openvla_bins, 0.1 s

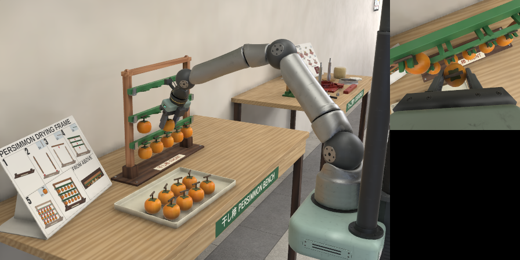R -106 -23 1811, -33 72 61, 74 -20 64, 51. Base. Camera 714, 0 -96 -29

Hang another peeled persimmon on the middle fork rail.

124 124 130 129 123 127 115 128 128 128
